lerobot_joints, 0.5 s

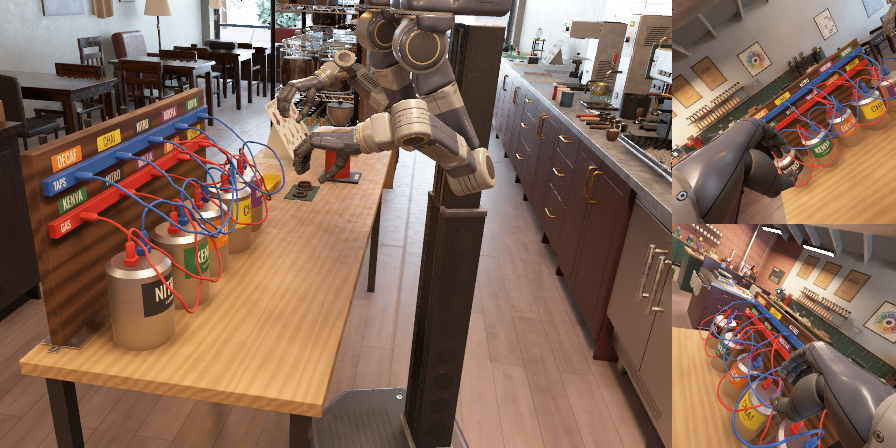R joints -12 -23 70 130 84 -90 -49, 302 -274 401, 35 28 -89, 83 35 44, 26, tips 15 26 124, 21 67 126, 4 67 125, -12 68 122, -27 70 109. L joints -8 -27 67 129 89 -90 -56, 289 267 398, 37 -30 -88, -78 41 -47, 26, tips 15 -26 124, 21 -67 125, 4 -68 125, -12 -68 122, -28 -70 110. Torso joints 826. Base. Camera 402 1372 734, -13 -92 -37, -99 13 4
{"right_j1.pos": -11.5, "right_j2.pos": -23.1, "right_j3.pos": 69.6, "right_j4.pos": 130.1, "right_j5.pos": 83.5, "right_j6.pos": -89.7, "right_j7.pos": -49.5, "right_grip.pos": 27, "right_thumb_x.pos": 15.1, "right_thumb_y.pos": 25.9, "right_thumb_z.pos": 124.1, "right_index_x.pos": 20.8, "right_index_y.pos": 67.2, "right_index_z.pos": 125.7, "right_middle_x.pos": 3.9, "right_middle_y.pos": 67.1, "right_middle_z.pos": 125.2, "right_ring_x.pos": -12.1, "right_ring_y.pos": 67.9, "right_ring_z.pos": 121.8, "right_little_x.pos": -27.2, "right_little_y.pos": 69.6, "right_little_z.pos": 109.3, "left_j1.pos": -8.1, "left_j2.pos": -26.7, "left_j3.pos": 67.2, "left_j4.pos": 128.9, "left_j5.pos": 89.1, "left_j6.pos": -89.6, "left_j7.pos": -56.4, "left_grip.pos": 27, "left_thumb_x.pos": 15.2, "left_thumb_y.pos": -26.1, "left_thumb_z.pos": 124.4, "left_index_x.pos": 20.9, "left_index_y.pos": -67.3, "left_index_z.pos": 125.3, "left_middle_x.pos": 3.8, "left_middle_y.pos": -67.6, "left_middle_z.pos": 125.4, "left_ring_x.pos": -12.3, "left_ring_y.pos": -67.7, "left_ring_z.pos": 121.5, "left_little_x.pos": -27.7, "left_little_y.pos": -69.6, "left_little_z.pos": 109.6, "t1.pos": 826.1, "forward.pos": 0.0, "left.pos": 0.0, "turn_left.pos": 0.0}

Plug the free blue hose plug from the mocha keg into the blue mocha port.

{"right_j1.pos": -8.4, "right_j2.pos": -25.6, "right_j3.pos": 68.8, "right_j4.pos": 127.9, "right_j5.pos": 89.6, "right_j6.pos": -91.4, "right_j7.pos": -56.8, "right_grip.pos": 28, "right_thumb_x.pos": 15.0, "right_thumb_y.pos": 26.0, "right_thumb_z.pos": 124.1, "right_index_x.pos": 20.9, "right_index_y.pos": 67.8, "right_index_z.pos": 124.8, "right_middle_x.pos": 4.0, "right_middle_y.pos": 67.0, "right_middle_z.pos": 125.8, "right_ring_x.pos": -12.0, "right_ring_y.pos": 67.9, "right_ring_z.pos": 121.8, "right_little_x.pos": -27.1, "right_little_y.pos": 69.5, "right_little_z.pos": 109.3, "left_j1.pos": -7.9, "left_j2.pos": -26.9, "left_j3.pos": 67.1, "left_j4.pos": 128.9, "left_j5.pos": 89.3, "left_j6.pos": -89.6, "left_j7.pos": -56.6, "left_grip.pos": 28, "left_thumb_x.pos": 15.3, "left_thumb_y.pos": -25.5, "left_thumb_z.pos": 124.2, "left_index_x.pos": 21.1, "left_index_y.pos": -67.1, "left_index_z.pos": 125.3, "left_middle_x.pos": 4.1, "left_middle_y.pos": -68.3, "left_middle_z.pos": 125.6, "left_ring_x.pos": -12.3, "left_ring_y.pos": -67.7, "left_ring_z.pos": 121.6, "left_little_x.pos": -27.7, "left_little_y.pos": -69.7, "left_little_z.pos": 109.6, "t1.pos": 826.4, "forward.pos": 0.1, "left.pos": 0.0, "turn_left.pos": 0.0}
